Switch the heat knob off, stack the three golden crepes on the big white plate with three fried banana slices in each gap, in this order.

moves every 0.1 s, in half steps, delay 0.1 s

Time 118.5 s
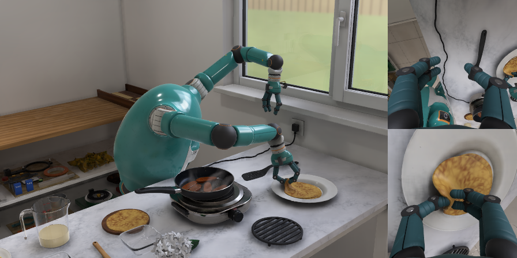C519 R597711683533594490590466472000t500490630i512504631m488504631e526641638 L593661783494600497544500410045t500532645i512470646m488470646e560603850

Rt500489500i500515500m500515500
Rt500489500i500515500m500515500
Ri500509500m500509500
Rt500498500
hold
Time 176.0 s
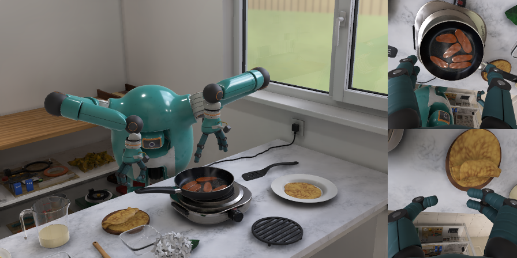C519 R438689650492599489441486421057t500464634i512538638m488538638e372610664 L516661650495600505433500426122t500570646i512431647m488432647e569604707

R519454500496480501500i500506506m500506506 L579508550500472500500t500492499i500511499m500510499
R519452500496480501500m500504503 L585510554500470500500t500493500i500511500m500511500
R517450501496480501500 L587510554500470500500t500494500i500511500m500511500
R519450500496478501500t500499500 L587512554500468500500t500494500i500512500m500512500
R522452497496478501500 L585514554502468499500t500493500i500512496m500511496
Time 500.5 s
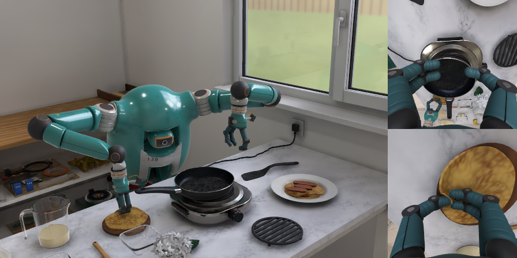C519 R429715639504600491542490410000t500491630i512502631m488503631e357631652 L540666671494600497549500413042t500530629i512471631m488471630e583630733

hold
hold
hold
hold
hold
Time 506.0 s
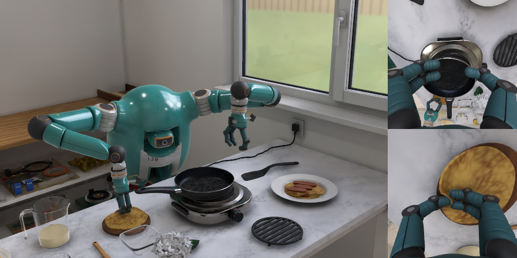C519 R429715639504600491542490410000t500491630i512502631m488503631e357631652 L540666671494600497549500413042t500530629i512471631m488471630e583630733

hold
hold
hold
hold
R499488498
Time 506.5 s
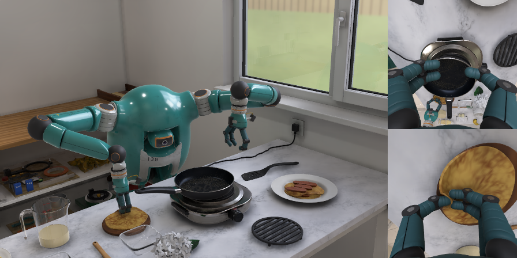C519 R429715639504600491542490410000t500491630i512502631m488503631e357631652 L540666671494600497549500413042t500530629i512471631m488471630e583630733

R501474497
R501468497
R501468497503500501500
R502466493505500503500
R503460491
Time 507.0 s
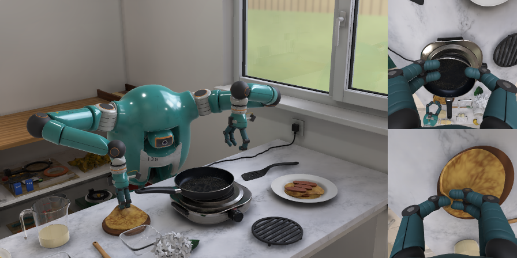C519 R429709639504600492543491410000t500491630i512502631m488503631e356629653 L540666671494600497549500413042t500530629i512471631m488471630e583630733

R504454492505500503500
R504450492508500504500
R505446490510502505500
R506440487510504505500
R506436487515508506500e519476494
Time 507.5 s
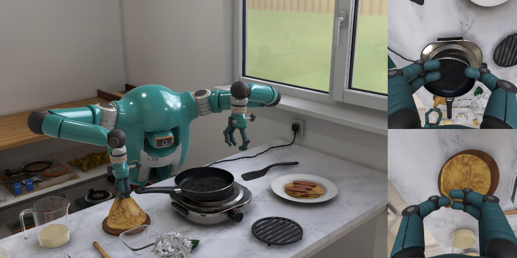C519 R430695636501600499542499409000t500491630i512502631m488503631e358625652 L540666671494600497549500413042t500530629i512471631m488471630e583630733

R505432490518510509500
R502426493521514508500
R501424497523520507500
R499424498526524508500
R499424498524526509500
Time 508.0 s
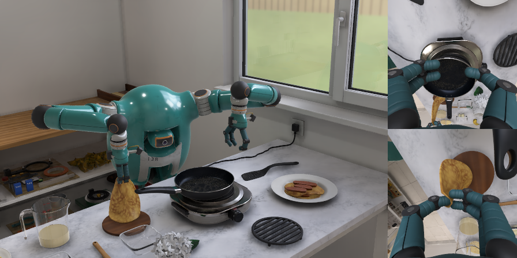C519 R431675635496598518528519406000t500491630i512502631m488503631e364619650 L540666671494600497549500413042t500530629i512471631m488471630e583630733

R502430499521528506500
R503436501516532503500
R503438501513534500500e502482506
R504440501511536501500e501478508
R504444501511536501500e500484506
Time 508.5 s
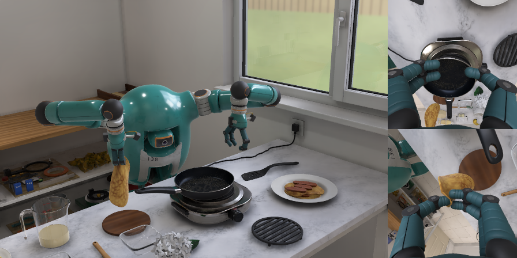C519 R431658635500594534503534406000t500491630i512502631m488503632e366616650 L540666671494600497549500413042t500530629i512471631m488471630e583630733

R506446500511534501500e502484506
R513450496510534499500
R521456493508536498500
R529464491506536498500
R536470488504536499500
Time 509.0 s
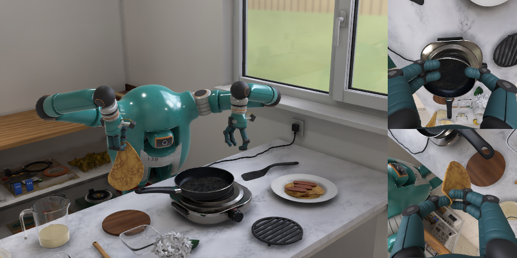C519 R434644635513591540473543414000t500491630i512502631m488503632e367612651 L540666671494600497549500413042t500530629i512471631m488471630e583630733

R539474485504536499500
R541476485502536499500
R542476486502536499500
R540476487501536497500
R536478488503532497500
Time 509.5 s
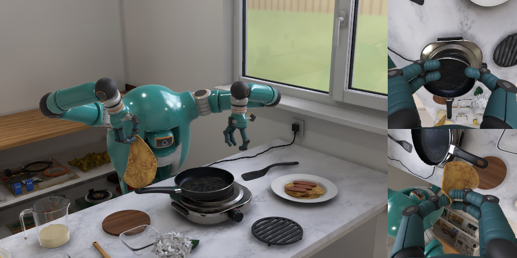C519 R445637631527589536447545429000t500491630i512502631m488503632e371609650 L540666671494600497549500413042t500530629i512471631m488471630e583630733

R528482489501526497500
R517490494500516500500
R506496498500506500500
hold
hold
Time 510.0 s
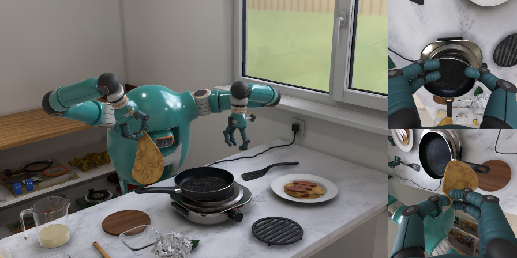C519 R452633629535588531434547441000t500491630i512502631m488503632e374608650 L540666671494600497549500413042t500530629i512471631m488471630e583630733

hold
hold
hold
hold
hold
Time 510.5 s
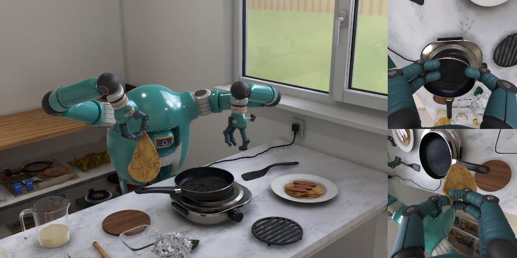C519 R452633629535588531434547441000t500491630i512502631m488503632e373608650 L540666671494600497549500413042t500530629i512471631m488471630e583630733

hold
hold
hold
B500500501
B501501508
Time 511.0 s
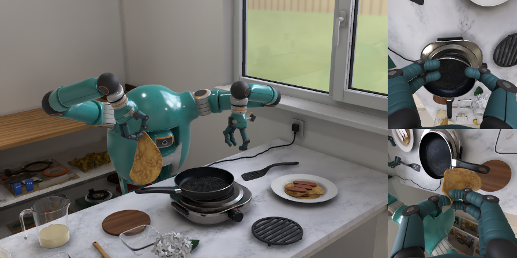C519 R452633629535588531434547441000t500491630i512502631m488503632e374608650 L540666671494600497549500413042t500530629i512471631m488471630e583630733

B502503519
B502505530
B503507541
B504508552
B505510560
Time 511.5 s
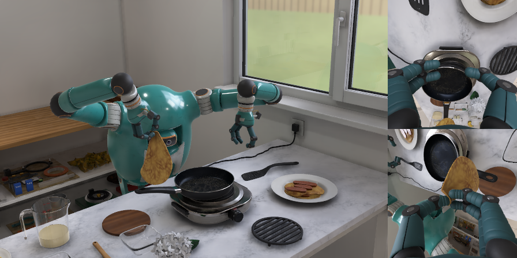C519 R465633630532588534440547436000t500491630i512502631m488503632e385608644 L550666679494600496556500417042t500530629i512471631m488471630e587630744

B505511567
B505512572
B505512576
B506512578
B506512578
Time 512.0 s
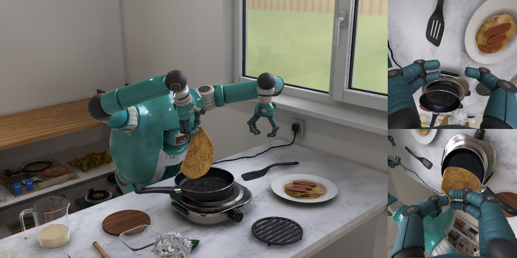C519 R508633641521588542460547421000t500491630i512502631m488503632e433608631 L576666712495600495577500436042t500530629i512471631m488471630e593630789

B506512576
B505512572
B505511566
B504510560
B504508552
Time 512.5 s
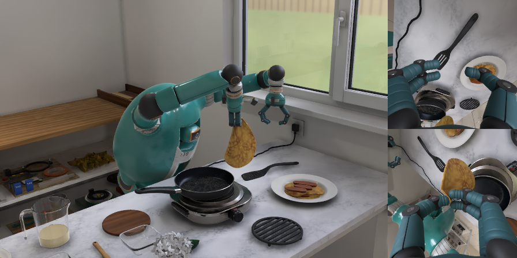C519 R545633662509588546483547413000t500491630i512502631m488503632e474608632 L591666749497600494591500459042t500530629i512471631m488471630e587630826

B503506542
B503505530
B502503519
hold
hold
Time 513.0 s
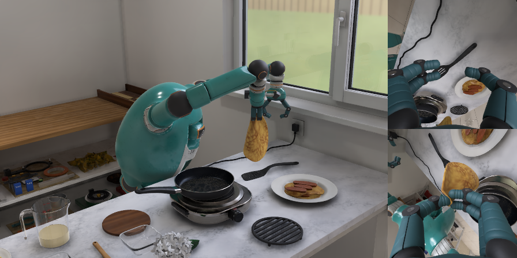C519 R560633675503588547494547412000t500491630i512502631m488503632e489608635 L595666767498600493596500471042t500530629i512471631m488471630e582630840

hold
hold
hold
hold
hold
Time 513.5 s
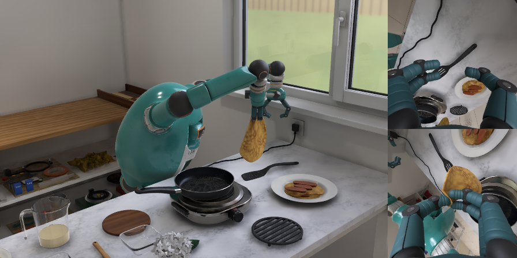C519 R560633674503588547494547412000t500491630i512502631m488503632e489608635 L595666766498600493596500471042t500530629i512471631m488471630e583630840

hold
hold
hold
hold
hold
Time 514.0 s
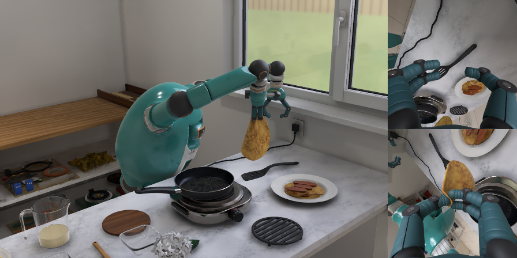C519 R560633674503588547494547412000t500491630i512502631m488503632e489608635 L595666766498600493596500471042t500530629i512471631m488471630e583630840

hold
hold
hold
hold
hold
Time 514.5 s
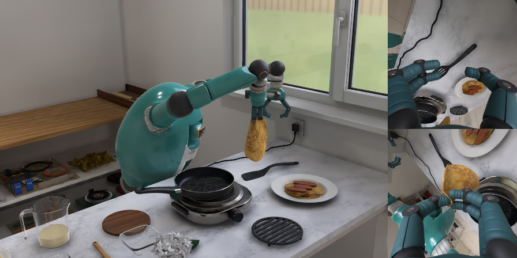C519 R560633674503588547494547412000t500491630i512502631m488503632e489608635 L595666766498600493596500471042t500530629i512471631m488471630e583630840

hold
hold
hold
hold
hold
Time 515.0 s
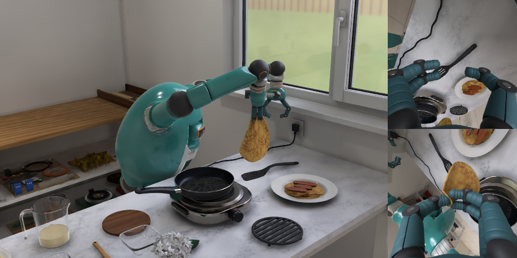C519 R560633674503588547494547412000t500491630i512502631m488503632e489608635 L595666766498600493596500471042t500530629i512471631m488471630e583630840

hold
hold
hold
hold
hold
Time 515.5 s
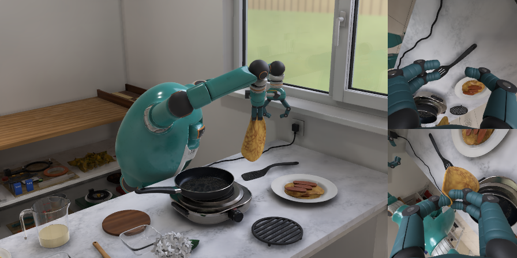C519 R560633674503588547494547412000t500491630i512502631m488503632e489608635 L595666766498600493596500471042t500530629i512471631m488471630e583630840

hold
hold
hold
hold
hold
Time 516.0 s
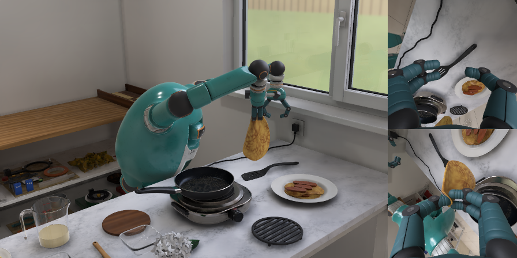C519 R560633674503588547494547412000t500491630i512502631m488503632e489608635 L595666766498600493596500471042t500530629i512471631m488471630e583630840

hold
hold
hold
hold
hold
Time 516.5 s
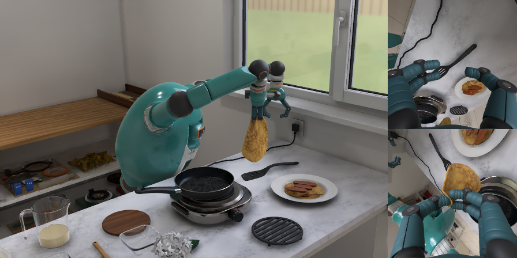C519 R560633674503588547494547412000t500491630i512502631m488503632e489608635 L595666766498600493596500471042t500530629i512471631m488471630e583630840

hold
hold
hold
hold
R518506505500508500500
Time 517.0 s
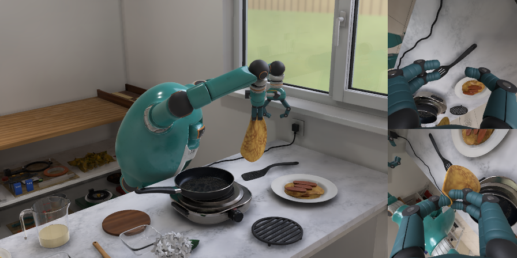C519 R560633674503588547494547412000t500491630i512502631m488503632e489608635 L595666766498600493596500471042t500530629i512471631m488471630e583630840

R539512510500518500500
R557518513502526499500
R568520516502532499500
R573524518502534499500
R578524519501536497500
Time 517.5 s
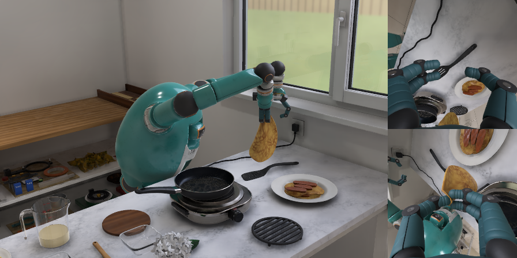C519 R571637677512588546478548415000t500491630i512502631m488503632e495609637 L595666766498600494596500471042t500530629i512471631m488471630e583630840

R578526519501536497500
R578526519501536497500e537498524
R576530520501534497500e538498526
R573530518501530497500
R564530517501526497500
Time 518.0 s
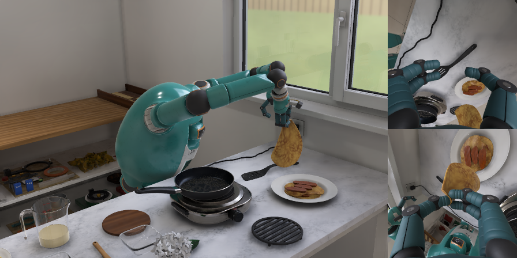C519 R595645682528587540450549428000t500491630i512502631m488503632e508610645 L595665766498600494596500471042t500530629i512471631m488471630e583630840

R557530515501522497500
R553530514501520497500
R550530513501518497500
R549530514501516497500
R547532514502516499500
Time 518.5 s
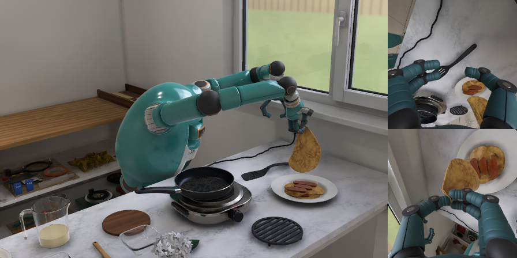C519 R610653686537586536438551440000t500491630i512502631m488503632e517613651 L595666766498600494596500471042t500530629i512471631m488471630e583630840

R547534514500516500500
R547534514499514498500
R547532514501514497500
R546532512501514497500
R544532513499512498500
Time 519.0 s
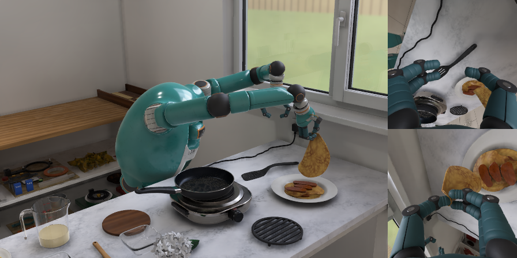C519 R623662690542585531431552450000t500491630i512502631m488503632e526618660 L595666766498600494596500471042t500530629i512471631m488471630e583630840

R538528513499510498500
R523516507501508497500
hold
hold
hold
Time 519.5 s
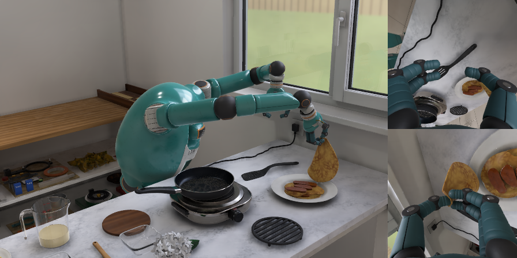C519 R630667692545585529428553455000t500491630i512502631m488503632e530621664 L595666766498600494596500471042t500530629i512471631m488471630e583630840

hold
hold
hold
hold
hold
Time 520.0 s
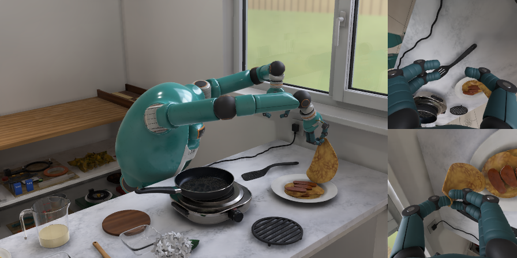C519 R630667692545585529428553455000t500491630i512502631m488503632e530621664 L595666766498600493596500471042t500530629i512471631m488471630e583630840

hold
hold
hold
hold
hold
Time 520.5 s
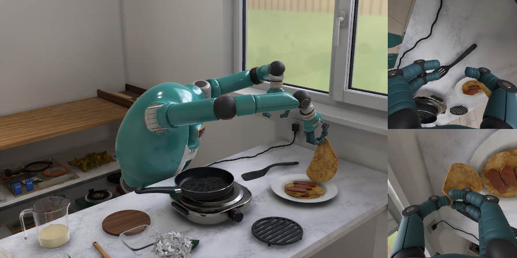C519 R630667692545585529429553455000t500491630i512502631m488503632e530621664 L595666766498600493596500471042t500530629i512471631m488471630e583630840

hold
hold
hold
hold
hold
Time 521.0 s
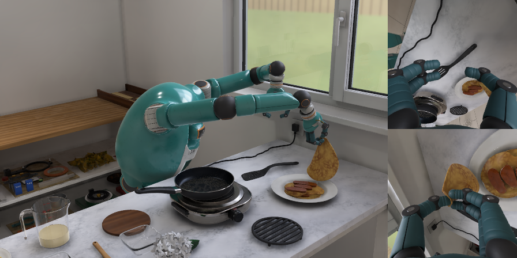C519 R630667692545585529429553455000t500491630i512502631m488503632e530621664 L595666766498600493596500471042t500530629i512471631m488471630e583630840

hold
hold
hold
hold
hold
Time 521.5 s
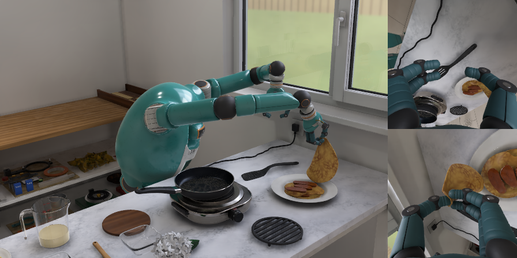C519 R630667692545585529429553455000t500491630i512502631m488503632e530621664 L595666766498600493596500471042t500530629i512471631m488471630e583630840

hold
hold
hold
hold
hold
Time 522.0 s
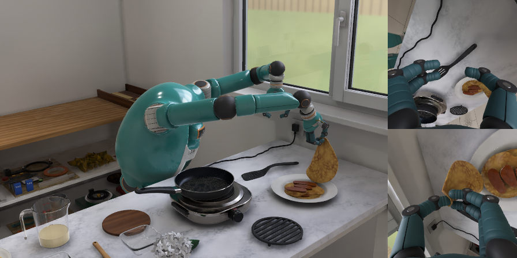C519 R630667692545585529429553455000t500491630i512502631m488503632e530621664 L595666766498600493596500471042t500530629i512471631m488471630e583630840

hold
hold
hold
hold
hold
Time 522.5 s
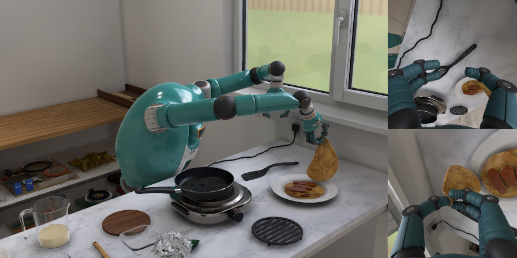C519 R630667692545585529429553455000t500491630i512502631m488503632e530621664 L595666766498600493596500471042t500530629i512471631m488471630e583630840

hold
hold
hold
hold
hold
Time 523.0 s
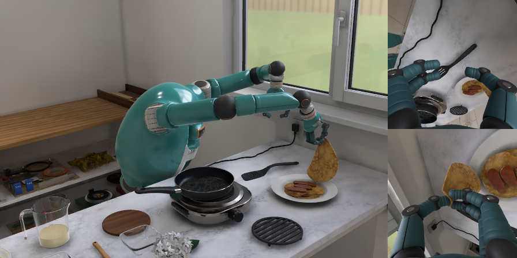C519 R630667692545585529429553455000t500491630i512502631m488503632e530621664 L595666766498600493596500471042t500530629i512471631m488471630e583630840

hold
hold
hold
hold
hold
